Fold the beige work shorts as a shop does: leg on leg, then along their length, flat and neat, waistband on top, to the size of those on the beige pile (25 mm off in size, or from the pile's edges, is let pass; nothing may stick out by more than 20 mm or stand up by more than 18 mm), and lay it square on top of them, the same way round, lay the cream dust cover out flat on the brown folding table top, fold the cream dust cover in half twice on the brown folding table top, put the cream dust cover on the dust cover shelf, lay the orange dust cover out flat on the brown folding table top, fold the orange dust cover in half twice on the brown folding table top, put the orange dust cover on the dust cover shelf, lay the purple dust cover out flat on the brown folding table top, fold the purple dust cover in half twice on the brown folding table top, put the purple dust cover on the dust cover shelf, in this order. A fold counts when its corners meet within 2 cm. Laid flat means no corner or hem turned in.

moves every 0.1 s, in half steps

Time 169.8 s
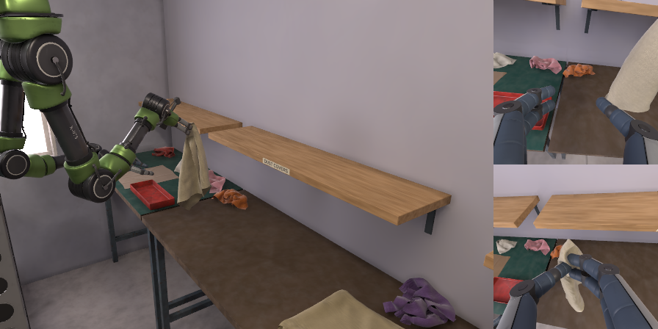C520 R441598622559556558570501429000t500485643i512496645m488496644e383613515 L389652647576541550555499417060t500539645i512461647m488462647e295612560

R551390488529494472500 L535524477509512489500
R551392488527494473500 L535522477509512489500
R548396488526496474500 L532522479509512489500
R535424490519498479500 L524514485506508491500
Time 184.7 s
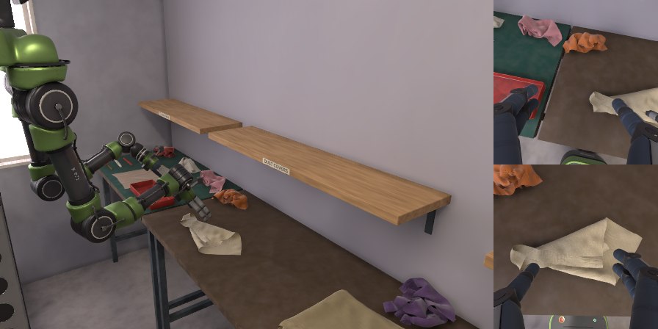C520 R450679603539587531561501420110t500436646i512563647m488563647e382642507 L411661652549577542564501423110t500564646i512437646m488437647e311644587

R561468397504502492500 L548510440496512505500
R562468395504502492500 L547510442495512504500
R562466395504502492500 L547510442494510505500
R561468394505500494500 L547510442495510506500
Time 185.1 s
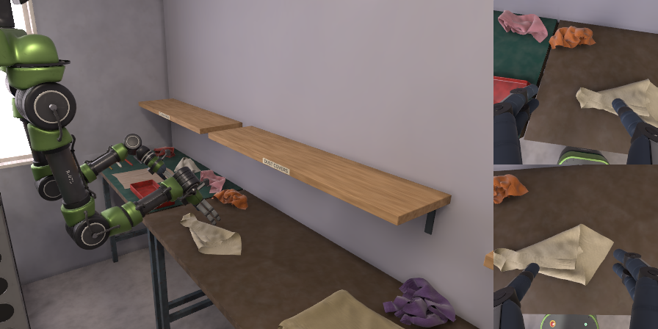C520 R460674587543584533560501420110t500436646i512563647m488563647e380643501 L418663643549579537559501420110t500564646i512437646m488437647e313644588

R559470401505500494500 L544508446496510505500
R542478428504500495500 L532506459
R524486458
R507494483
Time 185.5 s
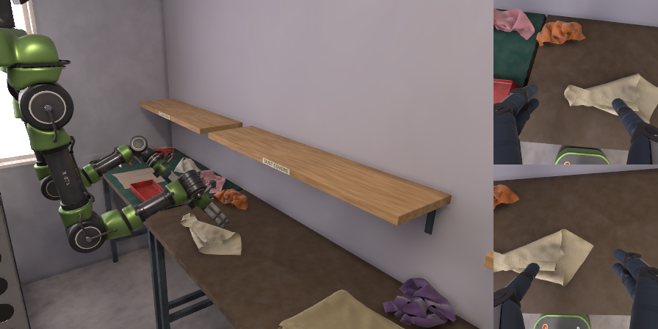C520 R467670574545582535560501420110t500436646i512563647m488563647e380643498 L424664636549581534556501417110t500564646i512437646m488437647e316644589

L500498497
hold
hold
hold
hold
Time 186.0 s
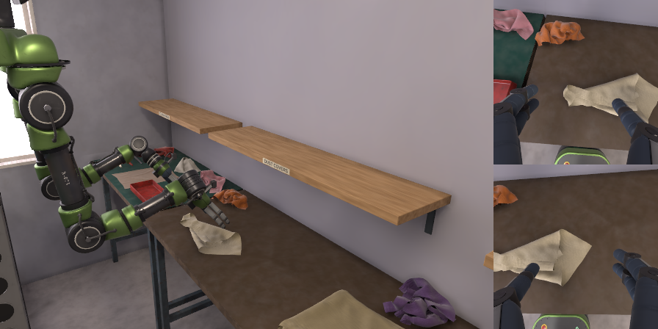C520 R468670573545582535560501420110t500436646i512563647m488563647e380643498 L425664635549581533556501417110t500564646i512437646m488437647e316644589

R521502482t500508500i500492500m500492500 L518514474498500511500t500492500i500509500m500507500
R543504464498500501500t500512500i500488500m500488500 L538530450499498523500t500488500i500512500m500511500
R564506449497500502500t500512500i500488500m500488500 L556544430500498530500t500489500i500512500m500511500
R571508441496500505500t500511500i500488500m500488500 L560552422500498534500t500489500i500512500m500511500
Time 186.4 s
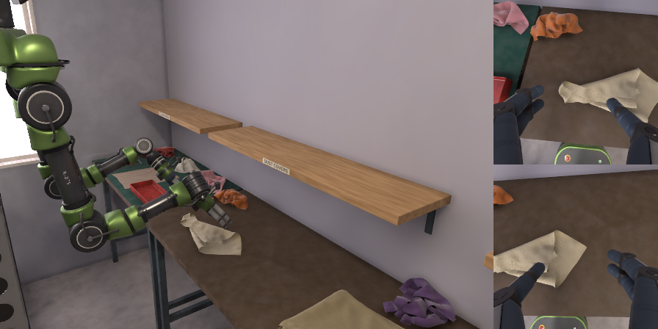C520 R473671569545583534560500420090t500446646i512553647m488553647e383643499 L429668630541585533556505417090t500554646i512448646m488447647e321643590

R573508440t500512500i500488500m500488500 L563552420500498534500t500488500i500512500m500511500
R571508441498500504500t500512500i500488500m500488500 L562552418500498534500t500489500i500512500m500511500
R568506441497500502500t500512500i500488500m500488500 L562550418500496534500t500489500i500512500m500511500
R570506440497500502500t500512500i500488500m500488500 L562550418500498534500t500488500i500512500m500511500
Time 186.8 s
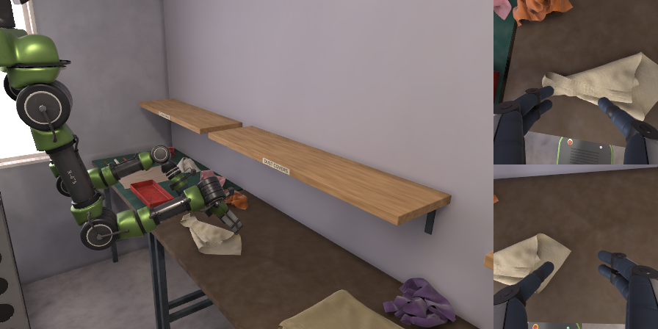C520 R484672560543584533560501420062t500460646i512539647m488539647e391641500 L439677617524591534555516418063t500541646i512461646m488459647e333640591

R570506440497500502500t500504500i500497500m500497500 L563552420499498536500t500488500i500512500m500512500
R573508440498500504500t500512498i500491499m500491499 L563552420499498536500t500493500i500505500m500512500
R573506440497502502500t500502500i500498500m500498500 L563554420499498536500t500494500i500505500m500506500
R570506440495502504500t500511498i500491499m500491499 L563552420500496534500t500498499i500501500m500501499
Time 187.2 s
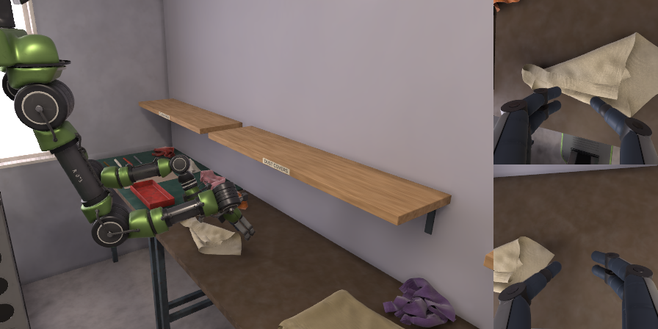C520 R496674551541585532560501420042t500471645i512530646m488530646e400639500 L449686605505594534552527419041t500530646i512471647m488472647e351634590

R568506443495500504500t500498500i500500501m500500501 L561552421500496534500t500492498i500506499m500504499
R564506446i500501500m500501500 L558548426501498532500t500499500i500502500m500502500
R548504460t500495501 L541544443500498524500t500495499i500504499m500505499
R528500477498500501500i500501500m500501500 L519540469t500502501i500500501m500501500
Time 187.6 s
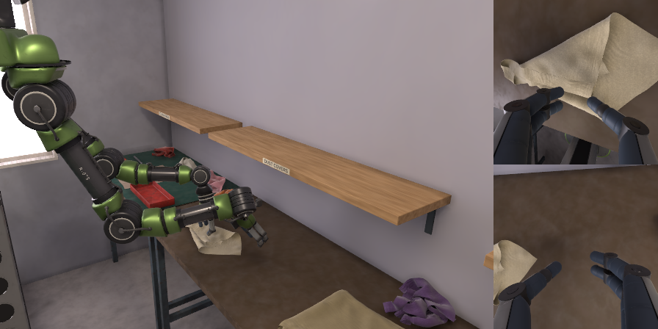C520 R506675542540586531561501420043t500470645i512530647m488530647e409635498 L458694593488593535548537420034t500525645i512475646m488474646e371621586

R510498490 L502540486
L496538498m500499501
L494540502
L495538504m500499500
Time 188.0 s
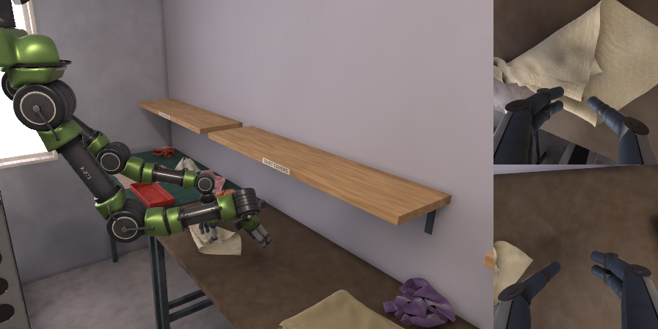C520 R508675541539587530560500420044t500469645i512530647m488530647e411634498 L459700592485592535547538420035t500527646i512474647m488474647e376616585

L493530507
L491516511
L489506515
L486500518
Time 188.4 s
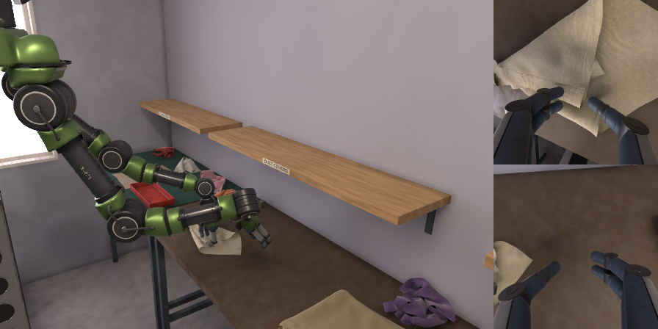C520 R508675541539587530560500420044t500469645i512530647m488530647e411634498 L458705593485592535547538420036t500527646i512474647m488474647e377615586

L486498518
L484498519
hold
L491498509
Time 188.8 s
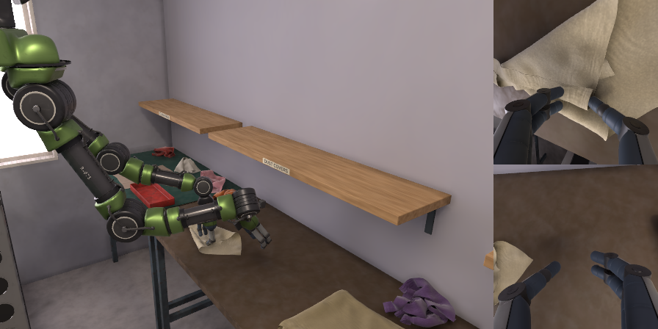C520 R508675541539587530560500420044t500469645i512530647m488530647e411634498 L456705596485593535547538420036t500527646i512474647m488474646e374617587

hold
hold
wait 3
R496496501 L496498501
R495496504 L494498502
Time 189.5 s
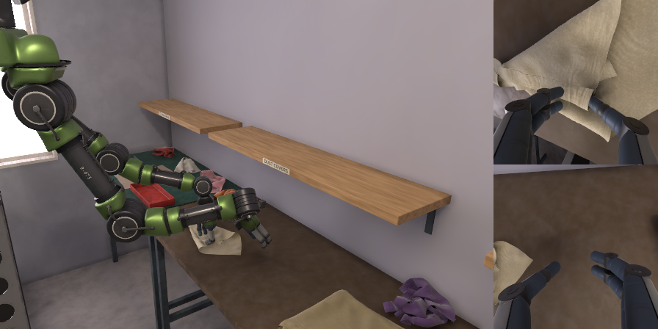C520 R508675541539587530560500420044t500469645i512530647m488530647e411634498 L456705596485593535547538420036t500527646i512474647m488474646e374618587

hold
hold
hold
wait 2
L495502504t500495500i500506500m500505500
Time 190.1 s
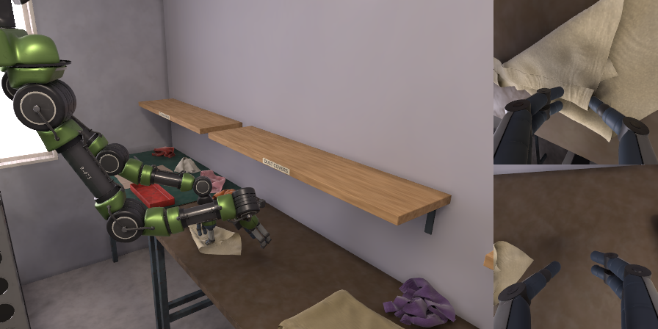C520 R508675541539587530560500420044t500469645i512530647m488530647e411634498 L456705596485593535547538420035t500527646i512474647m488474646e373618587

L493504507
Lt500495500i500506499m500505500
L494502505t500495500i500506499m500505500
Lt500495500i500506500m500505500
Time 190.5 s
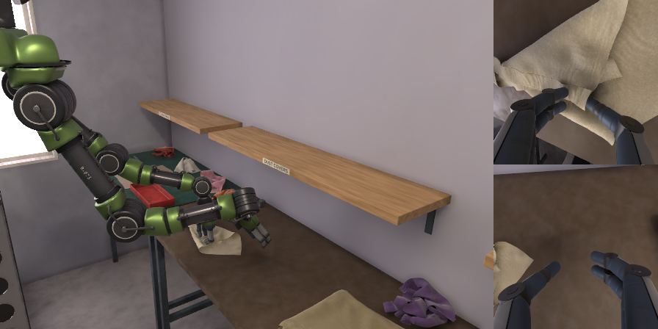C520 R508675541539587530560500420044t500469645i512530647m488530647e411634498 L455705597485593535547538420022t500520646i512482646m488480647e373618588

Lt500495500m500505500
Lt500495500i500505500m500505500
Lt500495500i500506500m500505500
Lt500495500m500505500
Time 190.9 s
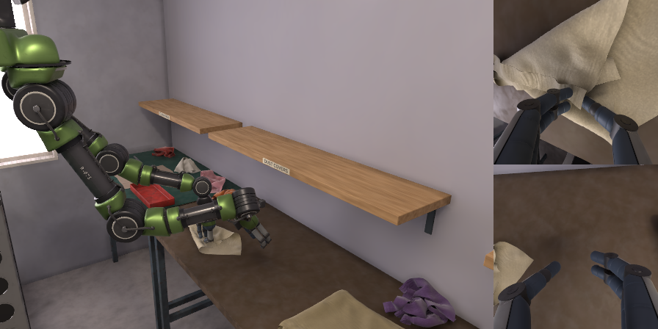C520 R508675541539587530560500420044t500469645i512530647m488530647e411634498 L455706597485593535547538420010t500514646i512488647m488486647e373618588

Lt500495500i500505500m500505500
Lt500495500i500506500m500505500
Lt500495500i500506500m500505500
Lt500494500i500506500m500505500
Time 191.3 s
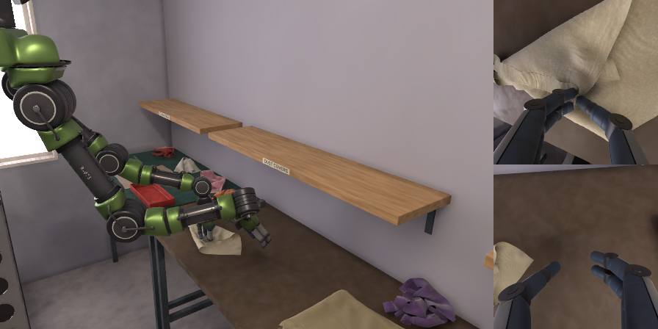C520 R508675541539587530560500420044t500469645i512530647m488530647e411634498 L455706597485593535547538420000t500508646i512494647m488491647e373618588

Lt500494500i500506500m500505500
Lt500494499m500506499
Lt500498499i500505499m500507499
Lt500496498m500505499
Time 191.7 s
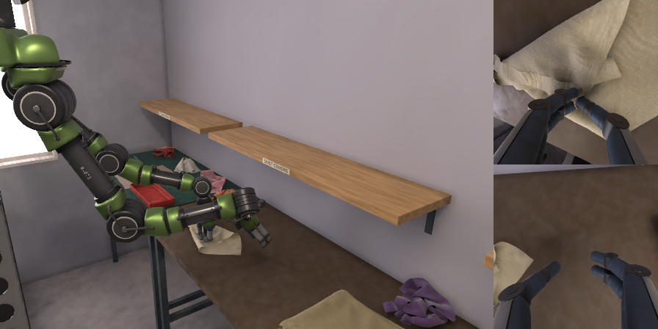C520 R508675541539587530560500420044t500469645i512530647m488530647e411634498 L455706597485593535547538420000t500508647i512496648m488494648e373618588

Lt500489495i500510496m500507497
Lt500480490i500516492m500513493
L498488504498500497500t500473484i500522488m500519489
L499474508493498490500t500473484
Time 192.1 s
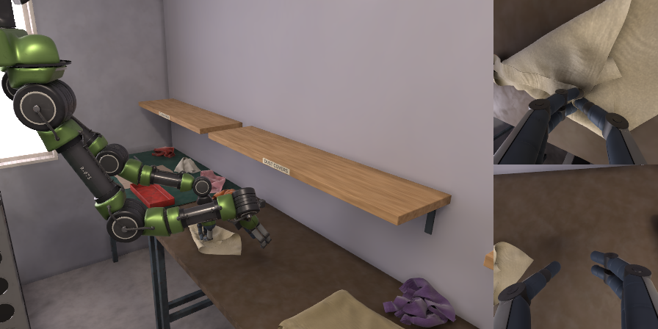C520 R508675541539587530560500420044t500469645i512530647m488530647e411634498 L455705598486593534547537420000t500505646i512497648m488497646e373619588

L501462514489498485500
L499454518487496482500
L499450518489496481500t500476485i500522488
L500450520488496479500
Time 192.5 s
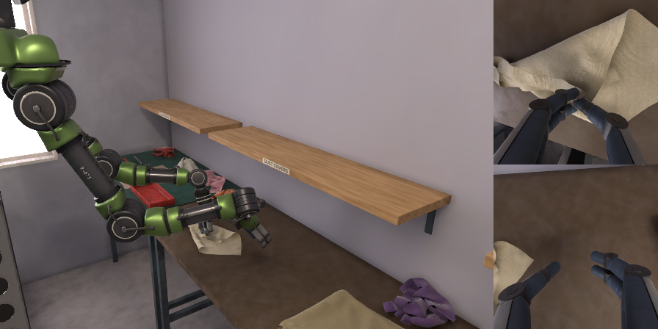C520 R508675541539587530560500420044t500469645i512530647m488530647e411634498 L456698600494596528552527419000t500504645i512497648m488497646e366625590

L502452523488496479500
L506454535488496477500
L509454543488496474500
L511454546488496474500
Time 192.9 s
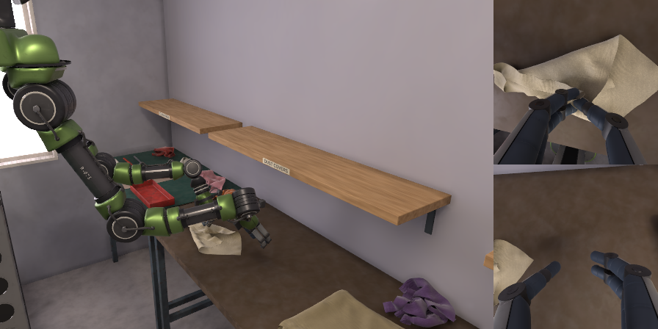C520 R508675541539587530560500420044t500469645i512530647m488530647e411634498 L458691605506597522556515419000t500504645i512497648m488497646e359629593

L511454546489496471500
L512456548489494471500
L508466539491496477500
L504478526
